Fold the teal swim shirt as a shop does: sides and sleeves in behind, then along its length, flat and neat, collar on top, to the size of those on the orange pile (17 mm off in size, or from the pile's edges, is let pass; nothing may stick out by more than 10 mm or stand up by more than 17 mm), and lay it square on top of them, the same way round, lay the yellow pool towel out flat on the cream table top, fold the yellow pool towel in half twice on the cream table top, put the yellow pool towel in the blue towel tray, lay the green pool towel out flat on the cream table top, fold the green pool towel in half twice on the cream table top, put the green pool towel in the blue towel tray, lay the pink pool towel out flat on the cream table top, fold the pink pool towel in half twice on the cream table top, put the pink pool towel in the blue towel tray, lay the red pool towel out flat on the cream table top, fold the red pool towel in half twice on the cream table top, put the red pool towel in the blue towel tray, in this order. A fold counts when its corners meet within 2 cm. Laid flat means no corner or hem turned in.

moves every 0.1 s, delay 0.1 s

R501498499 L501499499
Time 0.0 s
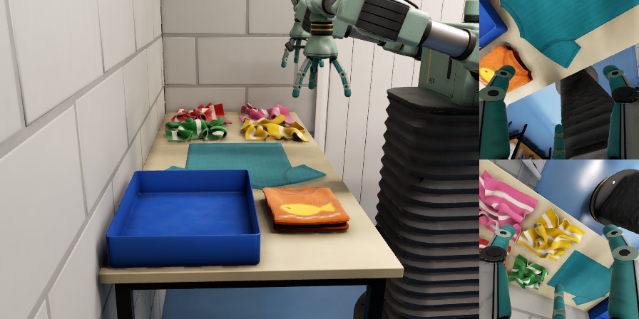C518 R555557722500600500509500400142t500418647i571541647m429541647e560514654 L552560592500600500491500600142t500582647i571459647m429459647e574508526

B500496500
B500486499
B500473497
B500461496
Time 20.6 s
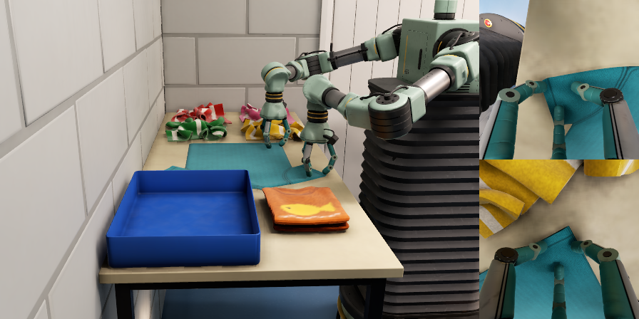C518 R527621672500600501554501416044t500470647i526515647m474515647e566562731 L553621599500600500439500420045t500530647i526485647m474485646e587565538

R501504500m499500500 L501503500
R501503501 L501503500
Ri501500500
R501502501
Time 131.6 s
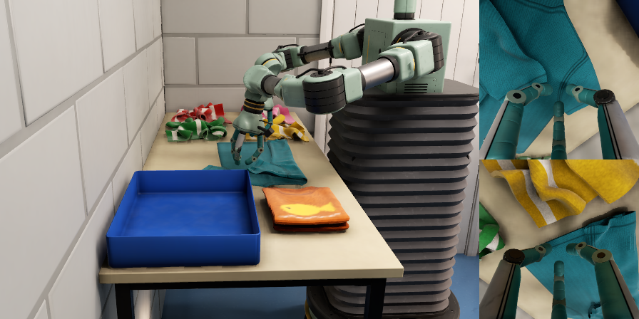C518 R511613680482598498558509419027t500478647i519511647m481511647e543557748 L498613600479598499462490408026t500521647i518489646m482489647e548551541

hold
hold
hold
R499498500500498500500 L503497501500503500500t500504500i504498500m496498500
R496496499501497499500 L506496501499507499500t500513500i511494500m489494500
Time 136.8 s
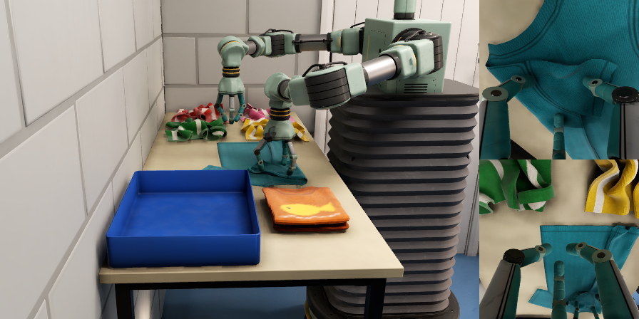C518 R490600676500600499590500457027t500478647i519511647m481511647e532541733 L527620604500600501401500490084t500550647i543475646m457475647e549548538

L511499500500498500500
L512498500500498500500
L512498501500498500500
L511499501500498500500
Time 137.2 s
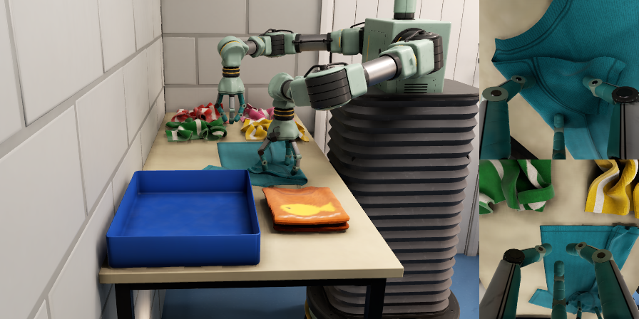C518 R490600676500600499590500457027t500478647i519511647m481511647e532541733 L530620604500600500401500488084t500550647i543475646m457475647e549548538

L510499501500498500500
L509499501
L508499500500499500500
hold
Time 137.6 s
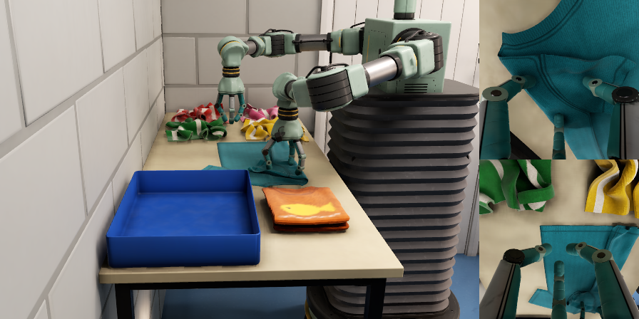C518 R490600676500600499590500457027t500478647i519511647m481511647e532541733 L533620604500600500401500486084t500550647i543475646m457475647e550549537

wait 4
L501499501
L502500501
hold
L502500500
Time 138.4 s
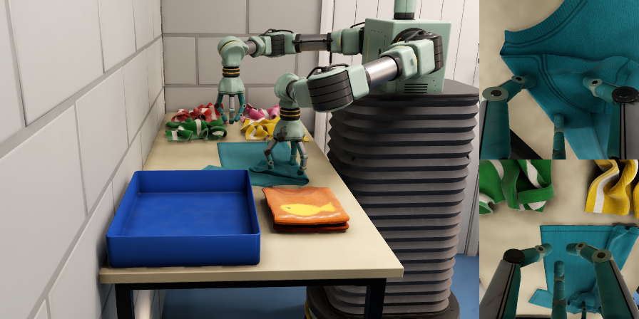C518 R490600676500600499590500457027t500478647i519511647m481511647e532541733 L534620604500600500401500485084t500550647i543475646m457475647e550549537

L502500500
L504499500500499500500
L506499500
L507499500
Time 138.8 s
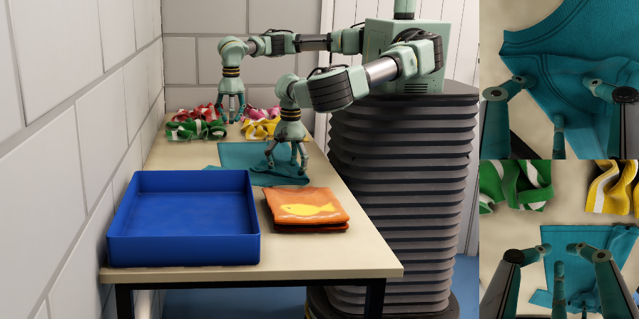C518 R490600676500600499590500457027t500478647i519511647m481511647e532541733 L534621604500600500401500485084t500550647i543475646m457475647e550550537

L507499500500499501500
L507499500
L507499500500499500500
hold
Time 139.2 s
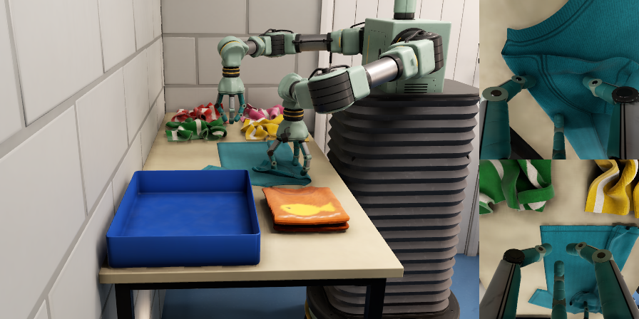C518 R490600676500600499590500457027t500478647i519511647m481511647e532541733 L536621604500600500401500484084t500550647i543475646m457475647e551550536

hold
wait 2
R501499500500501500500 L501497501t500497500i498501500m502502500
L501495501t500489500i490505500m509506500
R500499500500502500500 L501493501t500488500i490506500m510506500
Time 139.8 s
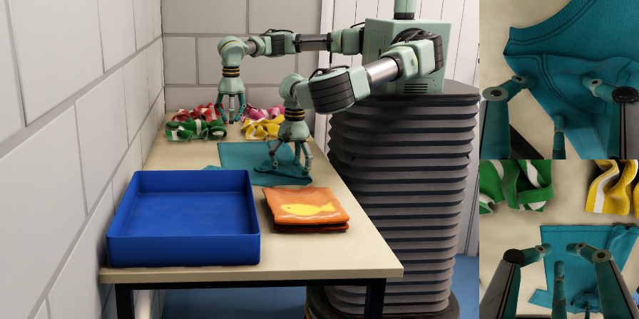C518 R490600676500600499590500457027t500478647i519511647m481511647e532541733 L537621604500600500401500483084t500550647i543475646m457475647e551550536

R500499501500503501500 L501491500t500488500i490506500m510506500
R499499501500504501500 L500490500t500488500i490506500m511506500
R499500501500504500500 L500489500t500488500i490506500m511506500
R498500501500504500500 L500489500t500488500i490506500m511506500
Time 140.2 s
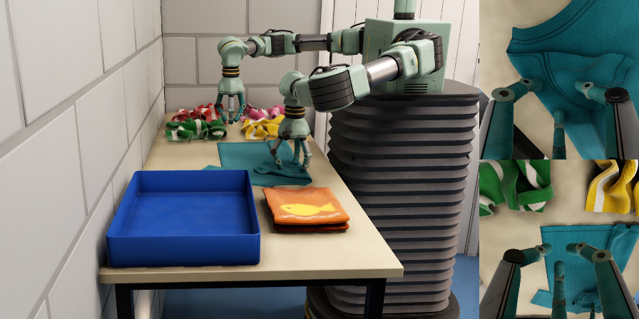C518 R489601676500600499589500454027t500478647i519511647m481511647e532541733 L537618604500600500401500483057t500536647i532482646m468482647e551549536

R498500501500504500500 L500488500t500495500i490506500m510506500
R498500501500504500500 L499487500t500495500i496502500m505503500
R498500501500504500500 L497486500t500496500i496502500m504502500
R498500501500504500500 L493485499500499500500t500492497i492505496m508505496
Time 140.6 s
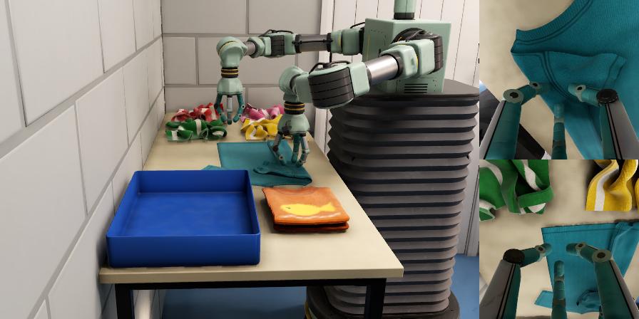C518 R488601676500600499587500451027t500478647i519511647m481511647e531541733 L537615604500600500401500483033t500525647i521488647m480488647e550547536

R498500501 L487485498t500480491i477514487m524514486
R498500500500503500500 L479484497500498500500t500496499i496502499m505503498
R498500500 L473483497500497500500t500493497i491505496m509505495
R497501500500503500500 L467483497500497500500t500511505i511493507m487492507
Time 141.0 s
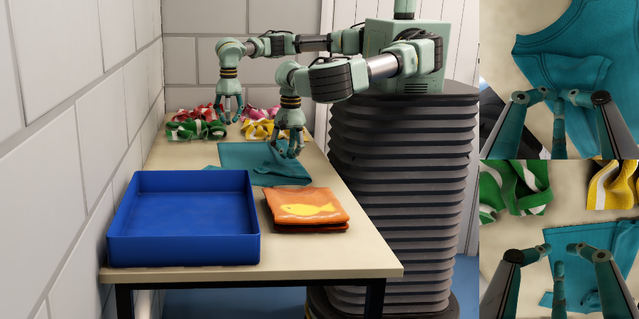C518 R487601676500600499585500447027t500478647i519511647m481511647e531542732 L533611604500600500402500482001t500510641i507496640m494497640e550544536

R497501501500503501500 L462483496500497500500
R497501501500503501500 L458484496500497501500
R498501501 L456486495500496501500
R498501501500502500500 L456488495500496501500
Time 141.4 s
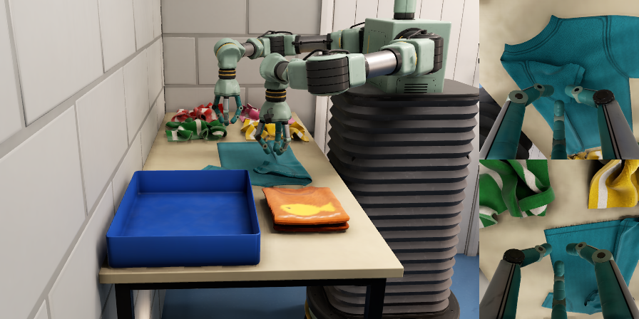C518 R486602676500600500583500445027t500478647i519511647m481511647e531542731 L521606602501600500402501479024t500520646i517490646m483490646e548540538

R498501501500503500500 L457491495500496500500
R498501500500503500500 L459494496500497500500
R498501500500503500500 L461497496500497500500
R499501500500503500500 L462498497
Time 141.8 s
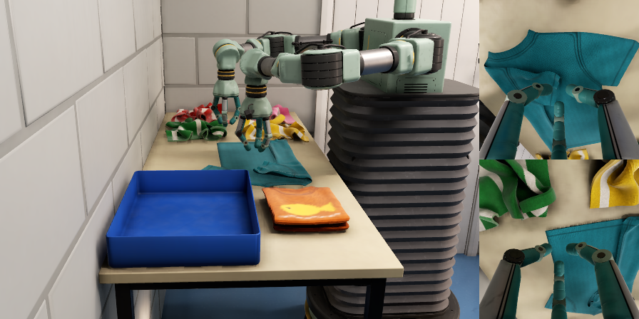C518 R485603677500600500582500442027t500478647i519511647m481511647e531543731 L507603601501600500403501475027t500521646i518490647m481489646e545537542

R499501501500503500500 L463499497500498501500
R499501500500503500500 L463499497500498501500
R499502500500503500500 L464500496500497501500
R499502500 L465501497
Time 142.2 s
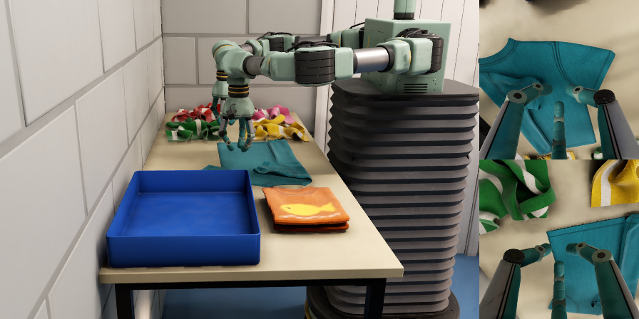C518 R484604677500600500580500440027t500478647i519511647m481511647e531543730 L495603600501600501404501472027t500521646i518490647m481489647e542536548

R499502500500503500500 L466501497500498501500
L468502497500498501500
R500501500500502500500 L470502497
R500500500500502500500 L473502498
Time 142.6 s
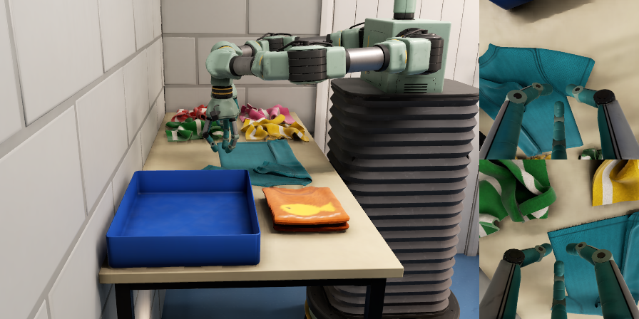C518 R483605677500600500578500437027t500478647i519511647m481511647e531544730 L483604599500600501405501470027t500521646i518490647m481489647e538537555

R500500500 L476502498499498500500
R500500500500502500500 L479502498
L483502499
L489501499500499501500
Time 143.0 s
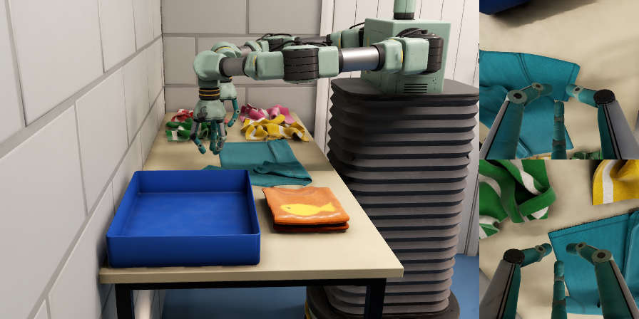C518 R483605677500600500577500436027t500478647i519511647m481511647e531544729 L475605598501600500405501468027t500521646i518490647m481489647e535537563

R501499500
hold
hold
hold
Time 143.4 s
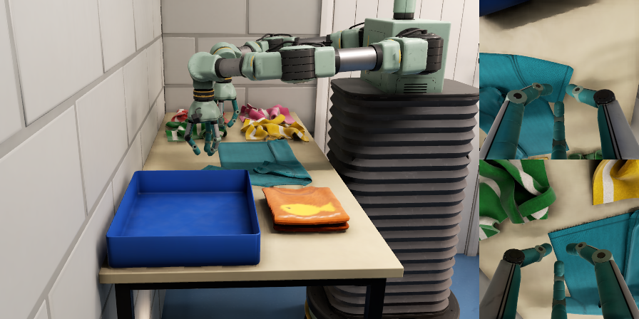C518 R483606677500600500576500435027t500478647i519511647m481511647e531544729 L471605598500600500405500468027t500521646i518490647m481489647e534538566

R500503500500499501500 L499503499
R500508500500498501500 L497508498500499500500
R499514499500497500500 L494514497
R498518499500496500500 L493518496500498500500
R498520499 L494520496
